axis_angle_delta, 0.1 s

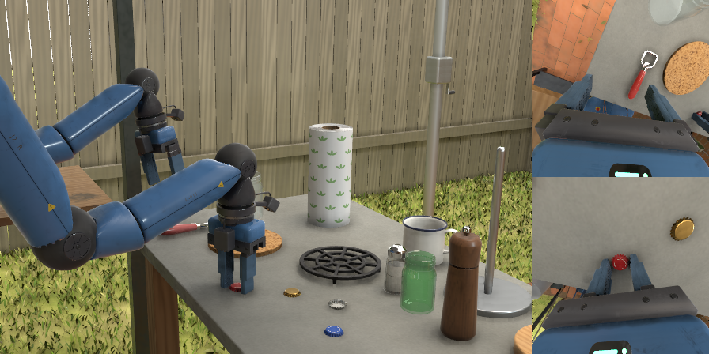R 543 -208 12, 0 0 -100, 31 -95 0, 35. L 619 181 107, 16 -12 -98, 13 -98 14, 94. Camera -105 -1139 526, 59 77 -27, 79 -61 0

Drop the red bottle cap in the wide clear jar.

right position: 0.0 0.0 -0.4; rotation: -0.11 0.99 -0.11 0.2; gripper: 2.3
left position: 0.1 0.0 -0.1
